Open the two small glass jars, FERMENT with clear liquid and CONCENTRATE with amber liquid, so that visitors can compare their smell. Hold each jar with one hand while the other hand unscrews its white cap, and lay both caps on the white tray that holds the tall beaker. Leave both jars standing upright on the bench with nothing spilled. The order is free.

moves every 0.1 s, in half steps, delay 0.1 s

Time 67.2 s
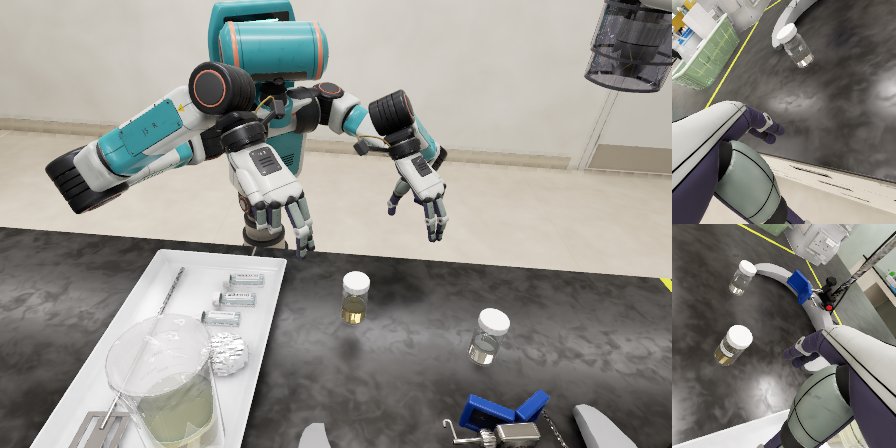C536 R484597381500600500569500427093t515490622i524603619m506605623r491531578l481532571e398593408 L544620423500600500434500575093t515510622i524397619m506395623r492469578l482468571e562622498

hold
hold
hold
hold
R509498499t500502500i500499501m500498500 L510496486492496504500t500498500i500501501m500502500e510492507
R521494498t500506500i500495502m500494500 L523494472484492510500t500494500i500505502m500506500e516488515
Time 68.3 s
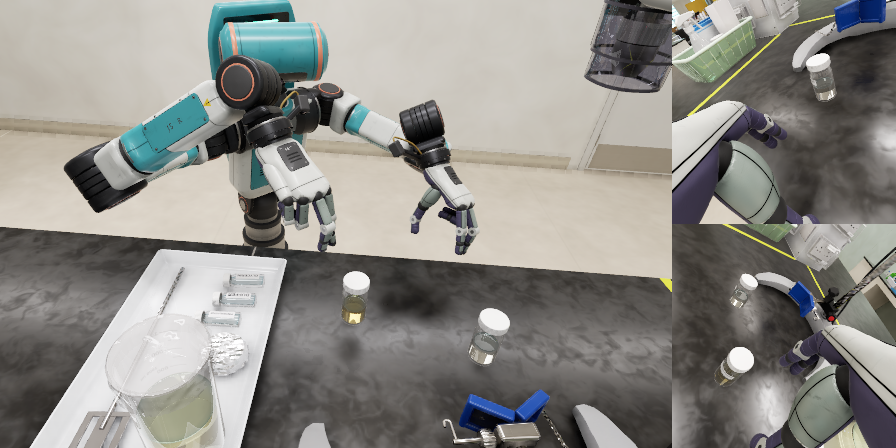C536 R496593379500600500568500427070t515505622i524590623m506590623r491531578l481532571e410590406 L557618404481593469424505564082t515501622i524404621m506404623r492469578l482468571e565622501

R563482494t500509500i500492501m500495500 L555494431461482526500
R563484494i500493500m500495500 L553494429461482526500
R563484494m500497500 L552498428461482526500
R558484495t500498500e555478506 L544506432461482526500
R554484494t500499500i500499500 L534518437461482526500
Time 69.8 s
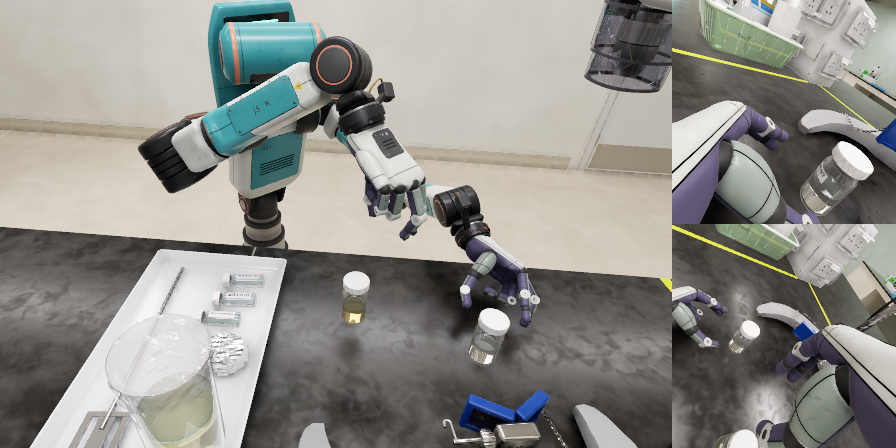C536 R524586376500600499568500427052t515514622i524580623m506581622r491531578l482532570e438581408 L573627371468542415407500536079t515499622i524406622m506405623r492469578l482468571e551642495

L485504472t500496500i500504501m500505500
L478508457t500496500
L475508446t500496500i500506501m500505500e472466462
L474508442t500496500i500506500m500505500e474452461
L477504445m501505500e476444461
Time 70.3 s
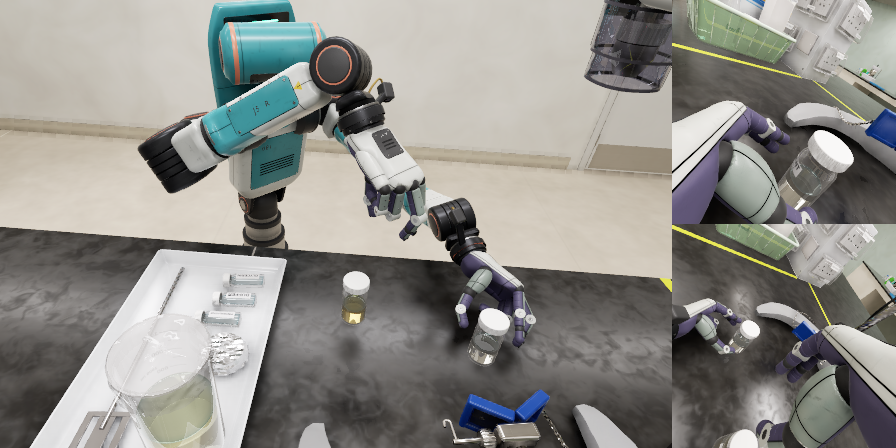C536 R524587376500600499568500427052t515514622i524580623m506581622r491531578l482532570e438581408 L568629361467542415407500536069t515495622i524412623m506411623r492469578l482468571e546637488

L482502457t500497500i500504500m501505500e478448468
L488500471t500497500i500506500m500505500e481460473
L494498486t500497500i500507500m500505500e489476488
Lt500496500m500505500
Lt500496500i500505500m500505500
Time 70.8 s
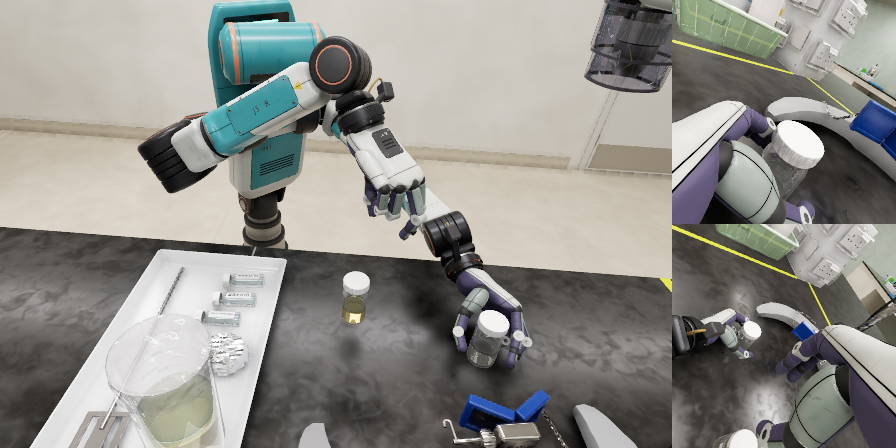C536 R524586376500600499568500427052t515514622i524580623m506581622r491531578l482532570e438581408 L564630352468542415407500536056t515490622i524421623m506419623r492469578l482468571e541625481

Lt500496500i500505500m500505500
Lt500496500i500505500m500505500
Lt500496500i500504500m500505500
Lt500496500i500504500m500505500
Lt500496500i500504500m500505500
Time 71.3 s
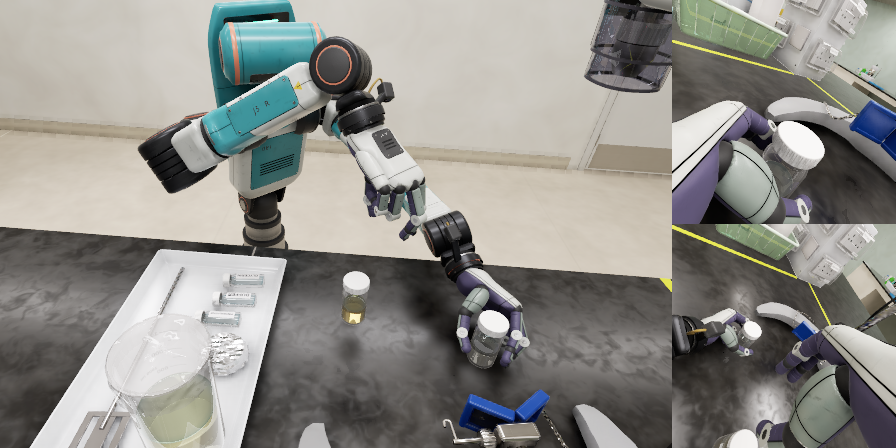C536 R524586376500600499568500427052t515514622i524580623m506581622r491531578l482532570e438581408 L564630352468542415407500536041t515484622i524428623m506427623r492469578l482468571e541625481

Lt500496500i500504500m500505500
Lt499495500i500504500m500505500
Lt499495500i500504500m500505500
Lt500494500i500504500m500505500
Lt500494500i500504500m500505500
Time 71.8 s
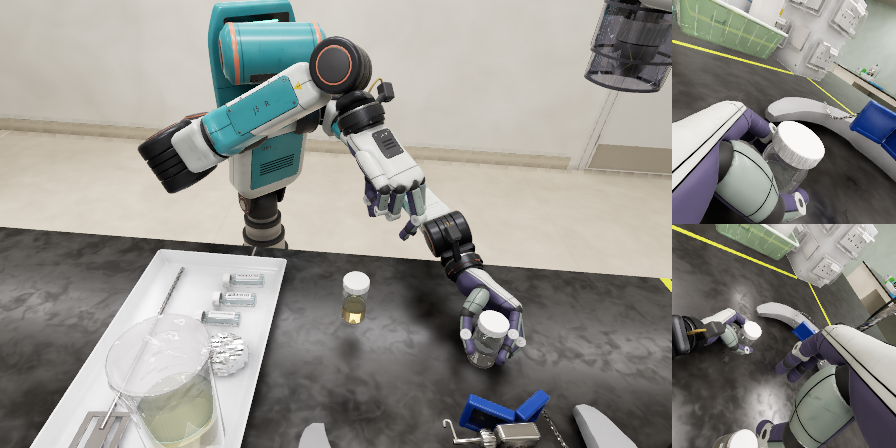C536 R524586376500600499568500427052t515514622i524580623m506581622r491531578l482532570e438581408 L564630352468542415407500536030t515478622i524434623m506434623r492469578l482468571e541625481

Lt500499500i500499500m500505500
Lt500497499i500501500m500501500
Lt502475491i498513497m499511495r500501497l501500498
Lt505456479i497523492m499520489r500501496l502501496
Lt508449468i496529488m498526484r500501496
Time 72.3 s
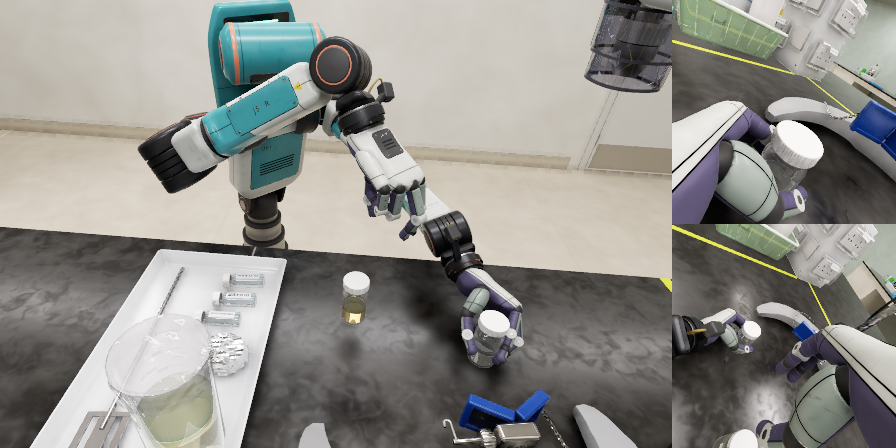C536 R524586376500600499568500427052t515514622i524580623m506581622r491531578l482532570e438581408 L564630352468542415407500536023t515475622i524436623m506438623r492469577l482468570e541625481

Lt508451470i496526490m497524486r500501496l502501496
Lt507452470i496521492m495523486r500501496l502500496
Lt506454471m497523487r500501496l501500496
Lt504455472i497523490r500501496l501500496
Li493522491r500501496l501500496
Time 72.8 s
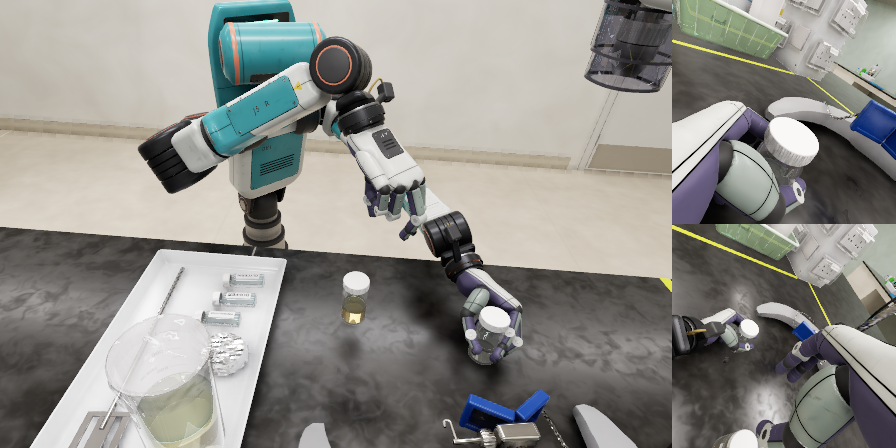C536 R524586376500600499568500427052t515514622i524580623m506581622r491531578l482532570e438581408 L564630352468542415407500536013t518470620i527442622m506442621r492470567l482469562e541625481

hold
hold
Lt503457474i496523490m499520488r500501498l501500498
hold
L499496502
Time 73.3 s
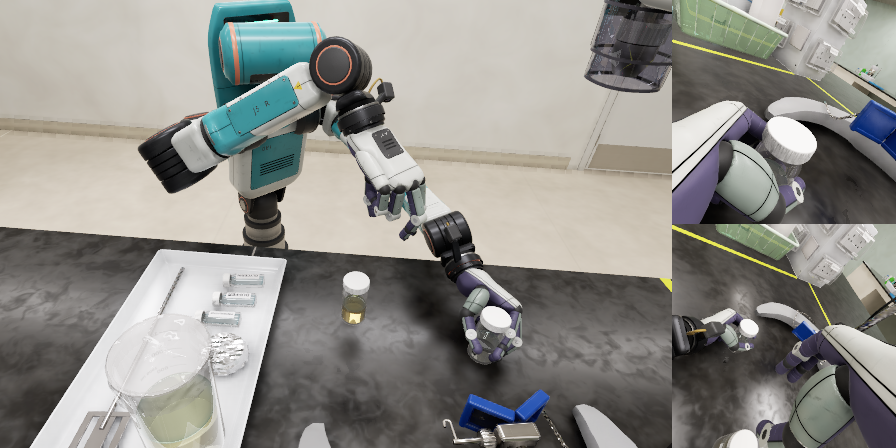C536 R524586376500600499568500427052t515514622i524580623m506581622r491531578l482532570e438581408 L564630352468542415407500536012t517469619i525442621m507443621r492470564l482470557e541625481

Li495521491
hold
L500498500
Lt503458475i499523490
R505502506 L496490507
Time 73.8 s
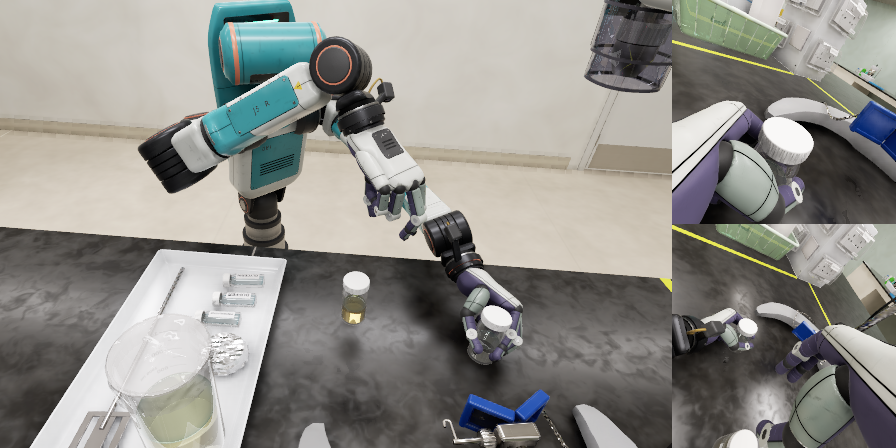C536 R524586376500600499568500427052t515514622i524580623m506581622r491531578l482532570e438581408 L564629352468542415407500536012t517469619i520441621m507443620r493471563l482470557e541625481

R515508511 L491476514500502500500e524498516
R529514522 L482474532500506500500e542510532
R539518529 L467482553500508500500e552534548
R548522534 L455496570502508501500
R556526536 L450498579500510500500
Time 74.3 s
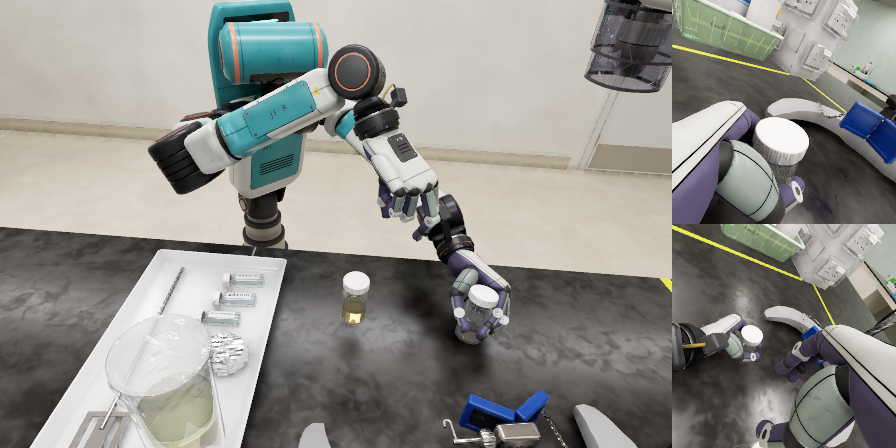C536 R533591382500600500568500427052t515514622i524580623m506581622r491531578l482532570e444582409 L557625363464543417408500540011t518469619i521442621m507443620r492471563l482470557e552632491

R555532538 L450498581500510500500t501459476
R551540537e530510505 L449498578500510500500e533536554
R538546526 L454502567500510500500e522534544
R522548515501498498500 L464508554e510534535
R510546507 L477514535502504501500e506526523
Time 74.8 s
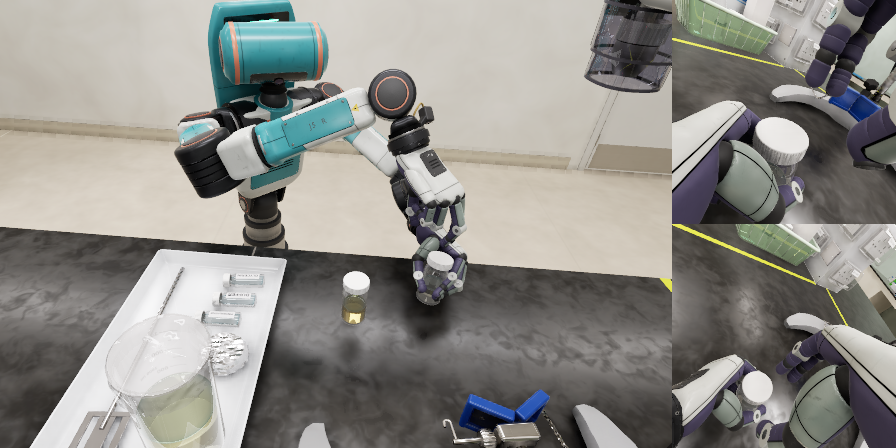C536 R544601390500600499568500427052t515514622i524580623m506581622r491531578l482532570e451585410 L546626381458542420411500546011t517469619i521442621m507443620r492471563l482470557e559641502

R501534503 L488516517500504500500
R499520502 L496514507t500459476
hold
hold
hold
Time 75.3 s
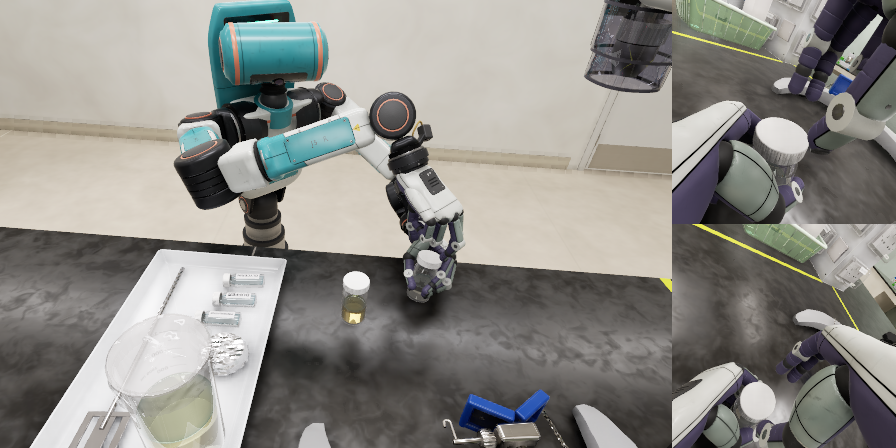C536 R545608390500600500569500427052t515514622i524580623m506581622r491531578l482532570e450589409 L544629384457542420412500548011t517469619i521442621m507443620r492471563l482470557e559646506

hold
Lt499459477
hold
hold
hold
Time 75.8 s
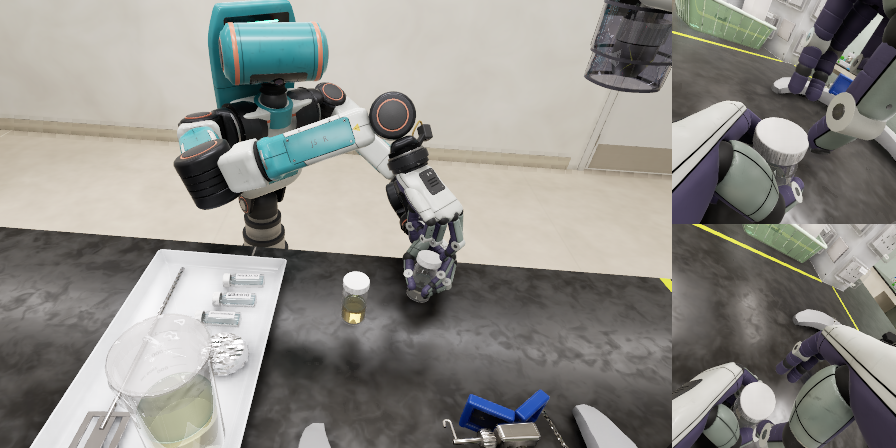C536 R545608390500600500569500427052t515514622i524580623m506581622r491531578l482532570e450589409 L543629384457543420412500548011t517469619i521442621m507443620r492471563l482470557e559646506

R503506503
R506516506 L500500500500500500500
R508528507 Lt498459477
R509534505
R505530504
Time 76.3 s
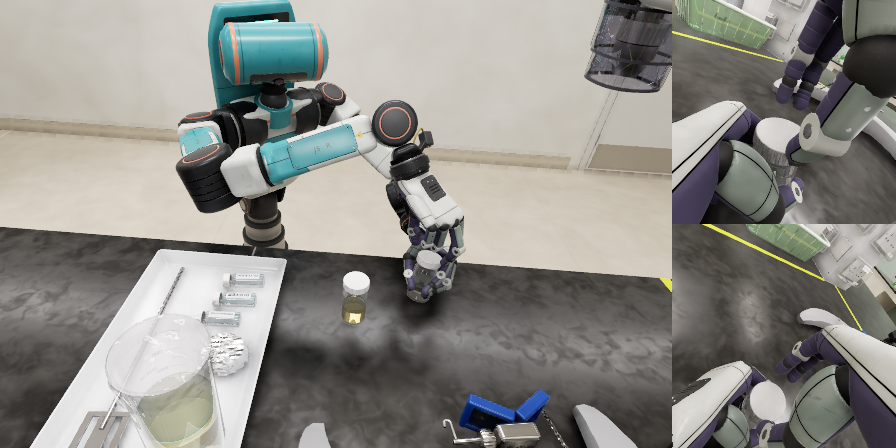C536 R547613391500600500569500427052t515514622i524580623m506581622r491531578l482532570e451592409 L543629384457543421412500548011t517469619i521442621m507443620r492471563l482470557e559646506

R501522503
hold
Rt501500500
hold
R500502500
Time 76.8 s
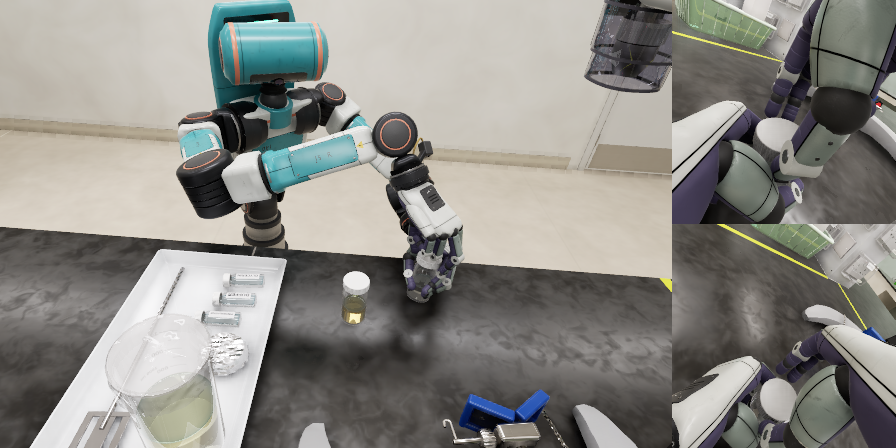C536 R547616391500600500569500427051t514515622i524580623m506581622r491531578l482532570e451593408 L543629384457543420412500548011t516469619i521442621m507444620r492471563l482470557e559646506

Rt502502500i500498500m500499500
Rt501504500i500494500m500496500
hold
Rt501503500i500495500m500496500
Rt501502500i500495500m500496500 Li499521491m498520487
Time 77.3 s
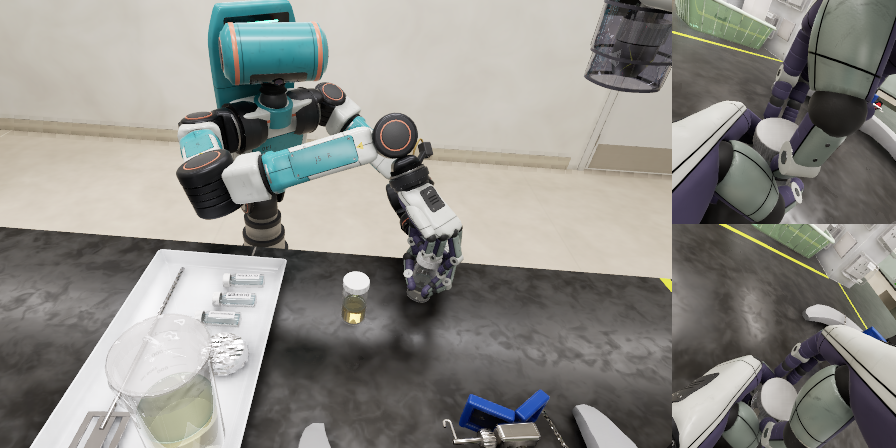C536 R547616391500600500569500427043t514518622i524575623m506577622r491531578l482532570e451594408 L544629384457543420412500548011t516469619i521442621m507444620r492471563l482470557e559646506

Ri500495500m500496500
Rt501502500i500496500m500496500
Rt501499500i500501500m500496500
Ri500501500m500496500
Rt502516497i499491499m500494499r500499498l501500499
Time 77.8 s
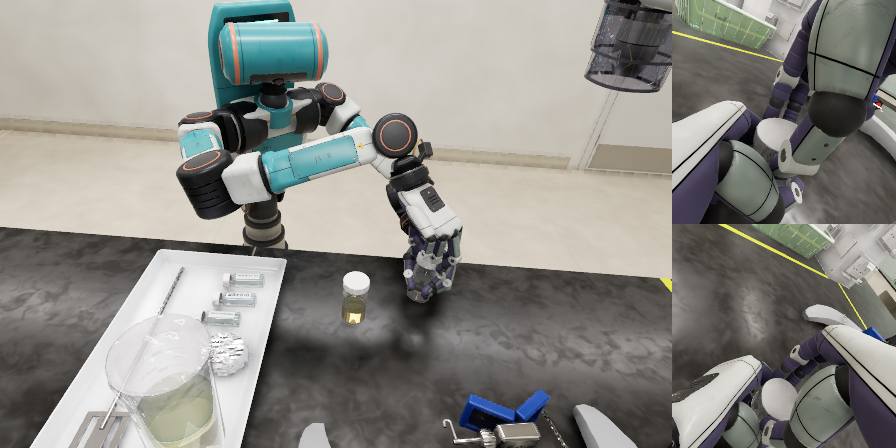C536 R547616391500600500569500427040t514517622i524572623m506572623r491531578l482532570e451594408 L544629384457543420412500548011t516469619i521442621m506443621r492471563l482470556e559646506

Rt504532490i498483496m500486495r500499496l501499497
Rt503529491i498485497m500487495l502499496
Rt503528491i498485497m500486495r500499496l502499496
Rt504530489i498485496m500485494r500499496l502500496
Rt504531489i498484496r500499496l501500496
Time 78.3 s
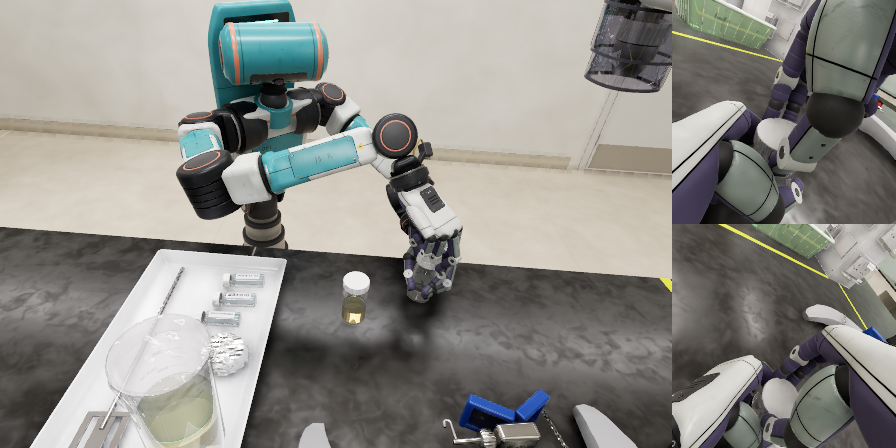C536 R547616391500600500569500427035t514521622i524569623m506572622r492530574l483531565e451594408 L544629384457543421412500548011t516469619i521442621m505443621r492471563l482470556e559646506

Rt504532488m499484494r500499496l501499496
Ri498483496r500499496l501499496
Rt504533487m499483494r500499496l501500496
Rt504534487r500499496
R499498502500498500500t504534486i497482495r500499496
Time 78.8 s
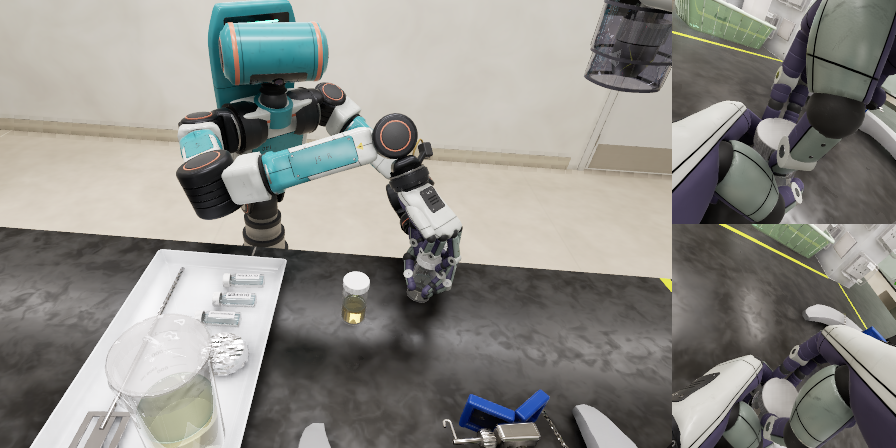C536 R547616391500600500569500427034t514521622i525569623m506572622r492529569l484530559e451594408 L544629384457543421412500548011t516469619i521442621m505443621r492471562l482470556e559646506

R499498502500480500500r500500496l500501498
R499498502500460500500
R499498502500446500500t503536485i497480495m500481493r500500497
R499498502500438500500t501539482i498476493m500480491r500500497e487510494
R499498504502432501500t497539482i498475493m500481492
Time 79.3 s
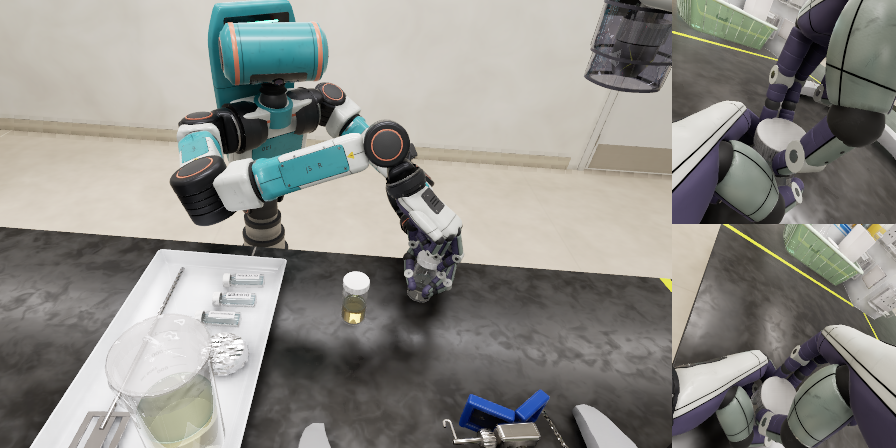C536 R547616391500600499590500457033t523522621i522571623m505569622r492528565l483531556e447596407 L544629384458543420412500547011t517469619i521442621m505443621r493471562l482470556e559646506

R498498506502430501500r500501498
R500498506500430500500t489539482m501484494
R500496506500430500500
R498496506500436500500t483538482i498474492 Lt497457475i499519492
R499496504500448500500t481538481m502485493
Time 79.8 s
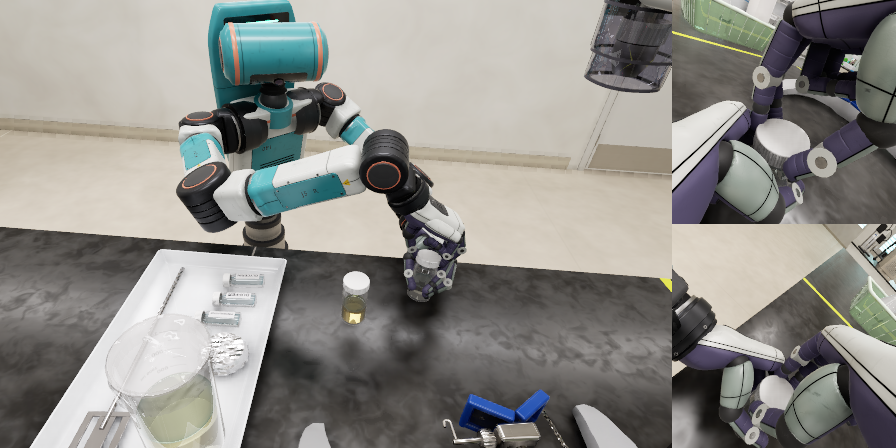C536 R547616391500600500599500511030t530524621i523571623m504567622r492529564l483531556e450600407 L544629384459543419411500546011t517470620i521444620m505443620r493472561l482470556e559646506

R499498504500468500500
Rt492538482i498476493m501479490
Rt502537484i498479494m500477490
Rt509537486i498482495m499476490
R500498500500500500500t513536486 L500498500500500500500
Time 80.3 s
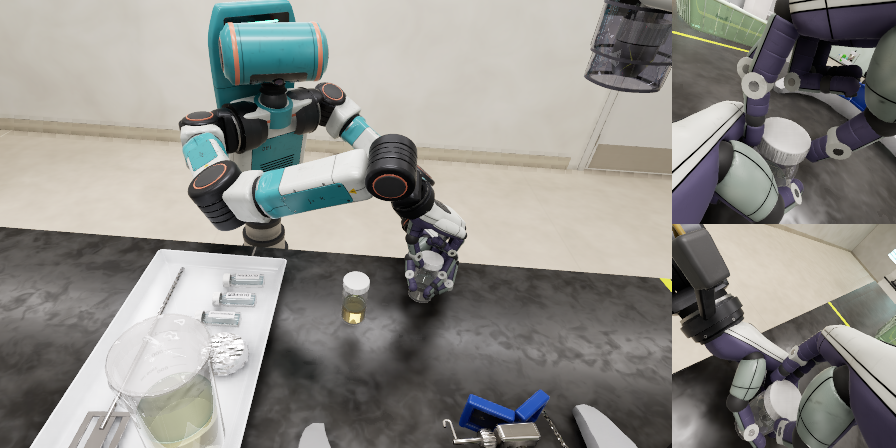C536 R546616392499600500595501530031t502523619i525566622m508573623r492529564l483531556e455600409 L544629384457544421412500547012t515470619i522442621m505443621r493471562l482470557e559645506

Rt514537485i496484495
hold
Rt516538485m497475489
R499498502500500500500 L499498502500500500500
Rt516538484i496483494
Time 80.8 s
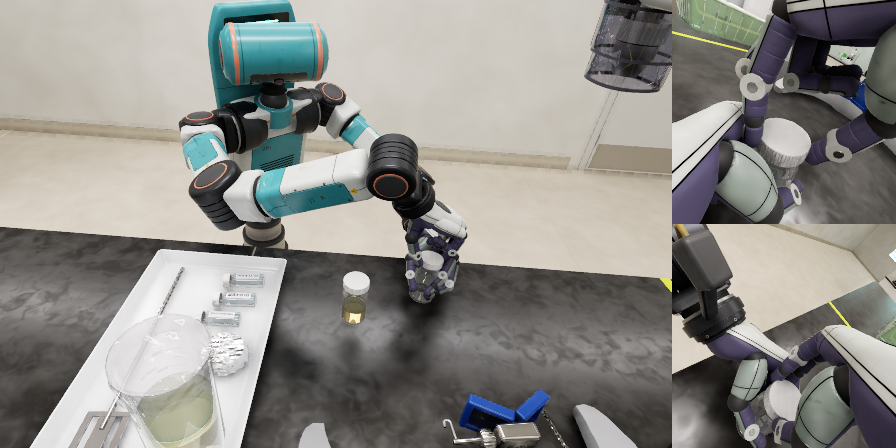C536 R546616393499600500595501530032t505523620i525566622m507573623r492529564l483531556e455600409 L545629384457544421412499548012t515470620i522443621m505443621r492471563l482470557e560645506

L500498500t499457476i498519492
hold
Rt512537485i497482495m500477490 Lt501458477m499519488
R500498500t505519495i498491498m501489496r500500499 L497498501497500501500t498478492i502510497m500510495
R501498496501500498500t499500500i501500500m501500500r500500501 L493500502496500501500t500499500i503501500m500499500l500500501
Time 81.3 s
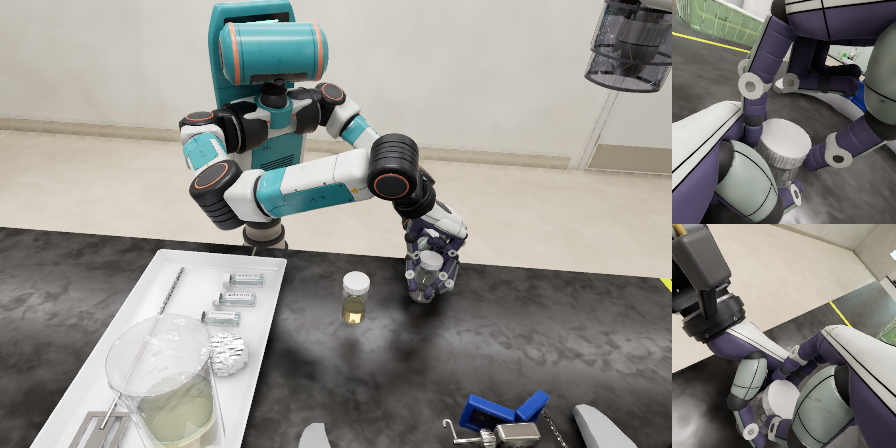C536 R546616392499600500595501530034t512522621i525568622m505572623r492529564l483531556e456599409 L544629384457544421412500548013t515471620i519442621m506443621r492471563l482470557e560645506

R499498496t497500500i500499500m500501500r499500500 L493500502t500501500i502500500l499500500
R499498496499502497500t497500499i499500500m500502500r500500499 L493500502m499499500l501500500
Rt498501499i499501500r500500499 L495498503499500502500t499500499i500501499m499500499l501500500
R500500500t498501499m500503500 Li500501499m500499499l501500500
Rt499497499i500505500m500507500r500500501l500500501 L497498501t498504500i500496500m500494500r500500502l500500502
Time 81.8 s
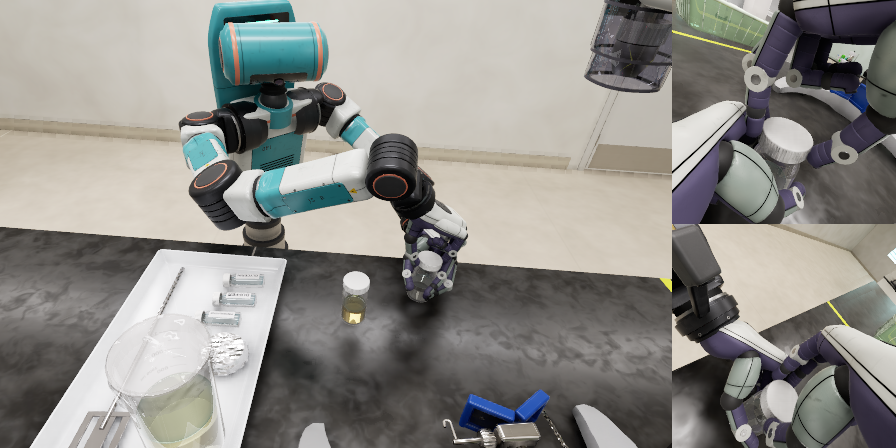C536 R546616392499600499595501530038t510519621i524570623m505574623r492529565l483531556e455599409 L544629384457543421412500548018t516473620i522439622m505441621r492471562l482470556e559646506

Rt502493500i500511500m500512500r499501507l500500506 Lt498510501i500487501m500483501r499501506l501501505
Rt504491501i499513500m501514500r499501506l500499508 Lt499515501i501479501m500480501r499498512l500499507
Rt504496501i499512500m501514500l499500506 Lt500513501i502475500m501483501r499499508l501500507
Rt503500501i499511500m502512500r500501503l500499506 Lt501509501i502478499m501489501l500498508
Rt502502501i499510500m502510501r500501503l499502507 Lt501503501i502484499m501495501r500499505l500498507
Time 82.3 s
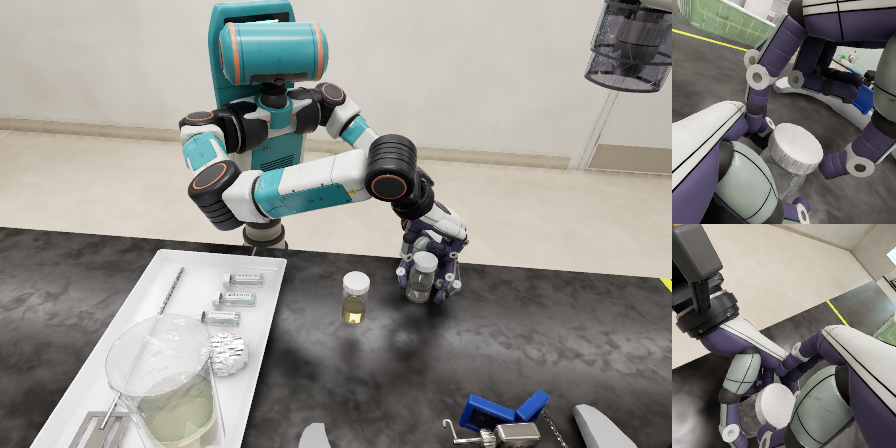C536 R546616391500600499596501529055t513511621i524578623m505584622r491530572l482531564e455600409 L544629385457542420412499547059t515489621i523412622m506418622r492470573l482470565e559646507

Ri500510500m502509501r500501503 Lr500499503l500499504
Ri500510499r500501503l500502504 Li501498499r500499503l500499502
R505492506i500510499r500501503 Li501503500r500499502l500499502
R505480506l501500502 Li501505501
R505470506501504498500i500510499m501506500 Li500506501
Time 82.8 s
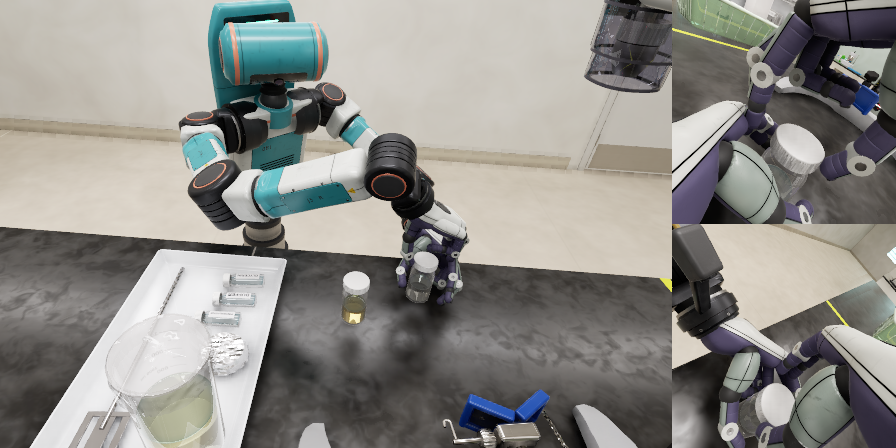C536 R546615391500600499596501529058t515512622i523581623m507588623r492532578l482532570e455599409 L544629385456542420412499548063t515489622i525406621m506416623r492469578l481468570e560646507

R503468505501514498500 L492498498i500507501
R500478500500526500500i501503500m499495500 L499498502i499507501
R497490497500538500500i500494501m499492500 L505498510i499505501
R497496495500556500500i500493501m499491500 L509498518
R499498496500576500500i500494500 L511498520i500502500
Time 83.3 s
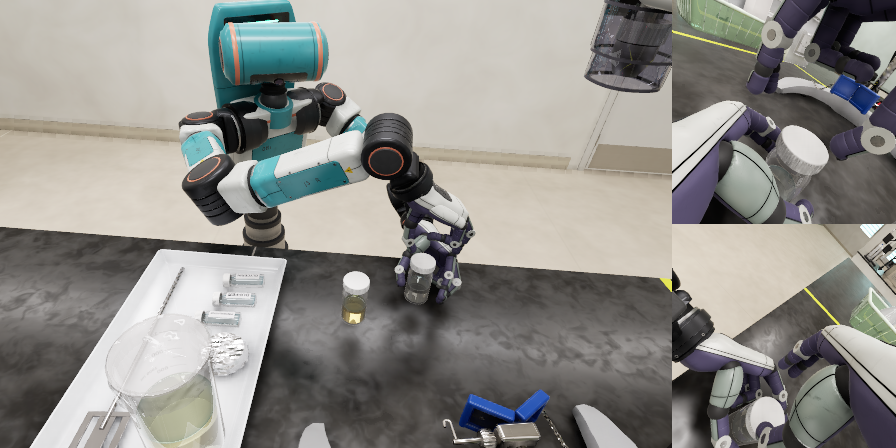C536 R546610391500600500600500499058t515513622i523585623m506585623r492532578l482532570e451596408 L544629386457543421412500548059t515489622i524415623m506416623r492468578l481468570e560646508

R499498497500588500500e476476497 L511500520i500501500
R499498497500590500500 L508500515
R499498496501592498500 L505498510
R501500498501592498500 L503500505
R499500497500592500500e541470523
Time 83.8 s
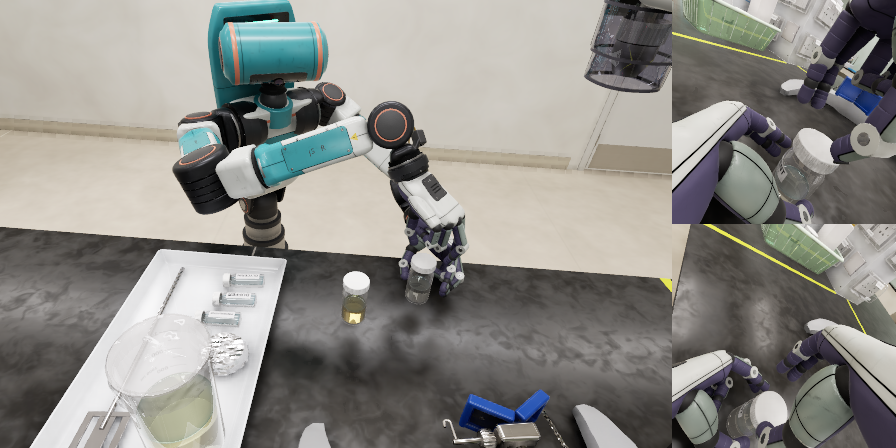C536 R546610390500600500565500424055t515513622i524582623m506583623r492532578l482532570e452590409 L546629389457543421412500547058t515489622i524416623m506416623r492468578l481468570e562647511

R499498496500592500500
R499496496500592500500
R499498497500590500500
R499500497500590500500e578472558 Le500500500
R499500497502592501500e584462572
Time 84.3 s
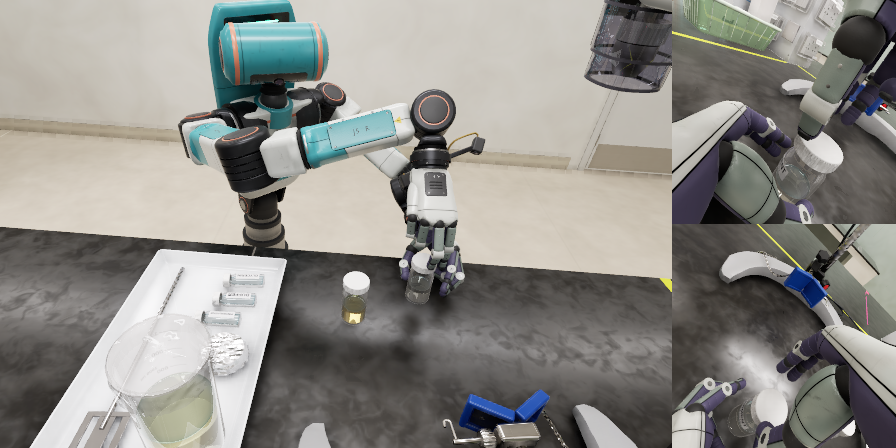C536 R546610388500600500485500401055t515513622i524582623m506583623r492532578l482532570e469583420 L546629389457543421412500547058t515489622i524416623m506416623r492468578l481468570e562647511

R499496497500580500500
R499498497500560500500
R499502497499536502500
R500500500499514502500
hold
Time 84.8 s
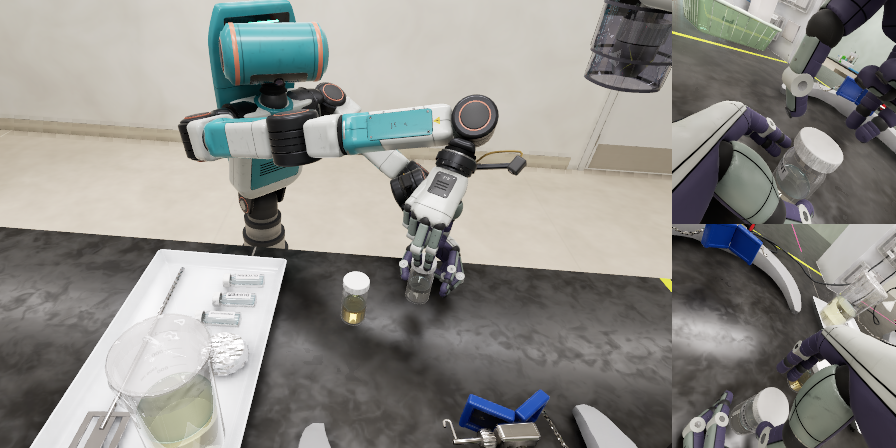C536 R546610388500600500441500419055t515513622i524582623m506582623r492532578l482532570e484582434 L546629389457543421412500547058t515489622i524416623m506416623r492468578l481468570e562647511

hold
R498500499 L497498501i500499500
R495504503e483494488 L491498503498500499500t500496500i500503500m500504500
R488510505499500497500e472488475 L484500504t500493500i500507500m500507500e497504501
R483518507e465488470 L487498502t500490500i500510500m500510500
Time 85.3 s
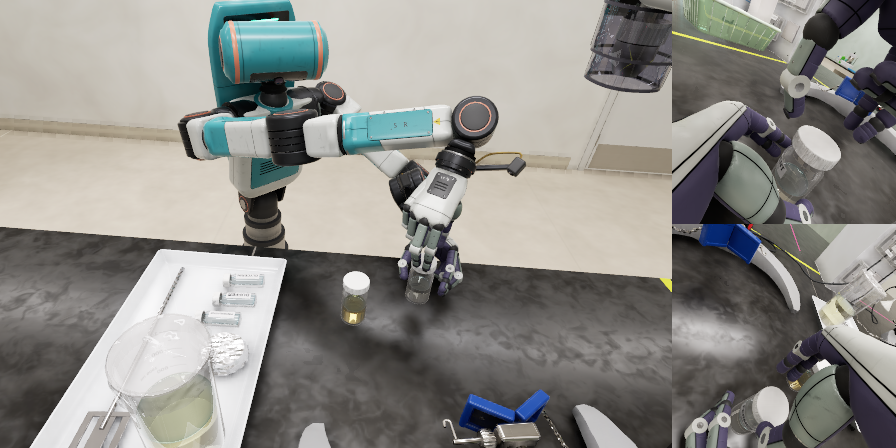C536 R545610388500600500441500419055t515513622i524582623m506582623r492532578l482532570e484581433 L545629390457542420412500548055t515488622i524417623m506418623r492468578l481468570e561647511

R486528506e468498473 Lt500491500i500510500m500511500
R492520504e484502485 Lt500493500i500505500m500505500
R495514503e492506491 Lt500503500i500506500m500501500
R500510500e499504497 Lt500502499i500503500m500503499l501500500
Lt501494498i499506499m500507498r500501497l501501498
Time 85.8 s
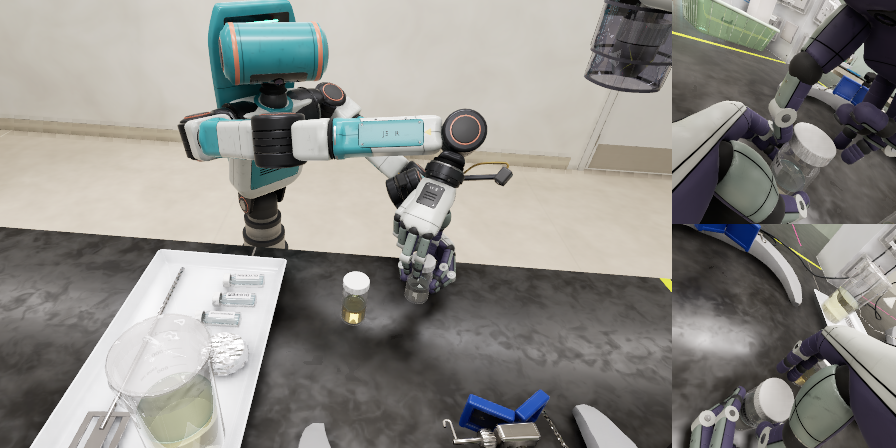C536 R543616389501600500441500419055t515513622i524582623m506582623r492532578l482532570e478581427 L544629390457542420412500548040t515483622i524428623m506427623r492468578l482468570e561648511

R499500502 Lt502483496i499508499m500510497r500501496l502501496
Lt502482495r500501496
Rt500498500i500497500m500498500 Lt502479495i499510498m499511497r500501496l502501496
Rt500502500i500493500m500495500 Li499511498m499512497r500501496l502501496
Rt500505500i500490500m500492500 Lr500501496
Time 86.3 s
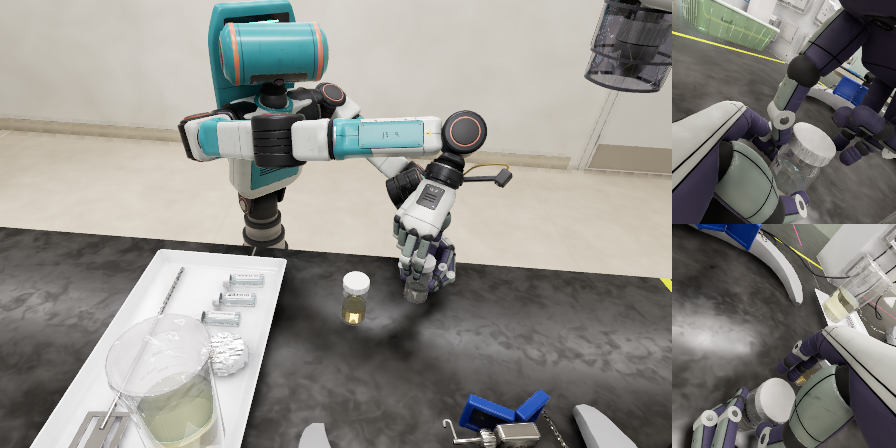C536 R543617389501600500441500419054t515512622i524581623m506582623r492532578l482532570e478581427 L544629390457542420412500548036t515481621i524430623m506429623r492470574l483469565e562648511

Rt500509500i500489500m500490500 Lr500501496l501501496
Rt500510500i500496500m500495500 Lt501481495r500501496l500500497
Rt500497500i500497500m500495500
Rt501499499i500499500m500499500 Lr500501496l500500498
Rt501507498i499495500m500495499r500499497l501500498
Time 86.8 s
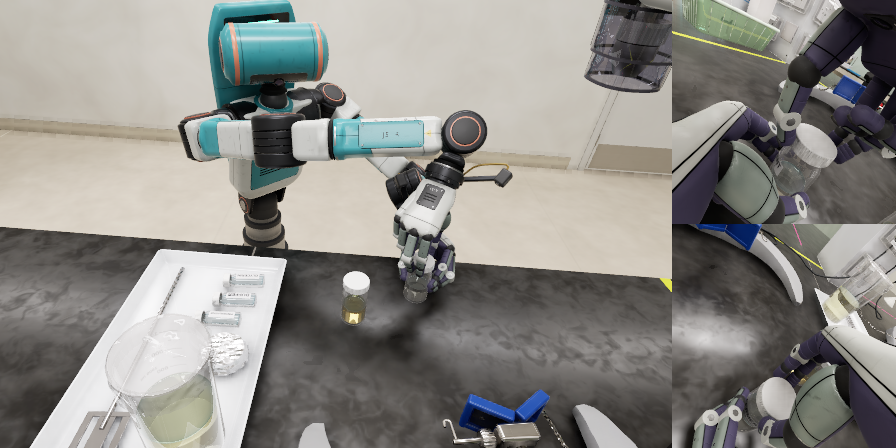C536 R543617389501600500441500419040t515516623i524571623m506572623r492532578l482532570e478581427 L544629390457542420412500548036t515482622i524430623m506430623r492471569l483470560e561648511

Rt502518496i499491499m500491497r500499496l501499496 Lt502480495r500501496l500499498
Rt502520496i499490498m500490497l502499496
R500498500500496500500t502520496i499488498m500489497r500499496l502499496
R500498500500478500500t502520495r500499496l502500496 Lr500499498l501500499
R500498500500458500500r500499496l501499496 L499498502500502500500
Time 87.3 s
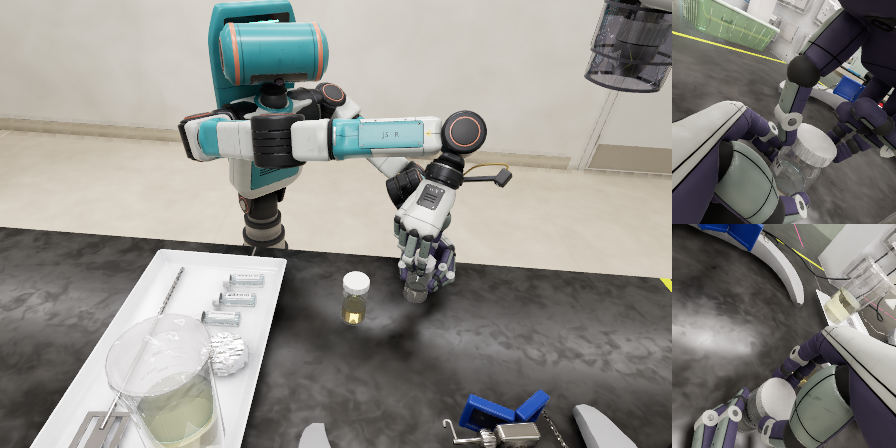C536 R543617389500600500447500415036t516518622i524569623m506569623r492530573l483531565e476580426 L544629390457542420412500548036t516482622i524430623m506430623r492472565l483469557e562648511

R498498499500434500500t501521495r500499496l501499496 L498498499500504500500
R500498500500414500500r500499496l500499496e413488450 L500498500498506499500t501480495r499500498
R500498500500404500500 L498498499498508499500
R501498503500404500500t500521495r500499496 L499498502500506500500
R501500503503404499500r500499496l501501499e420518461 L502500501500506500500
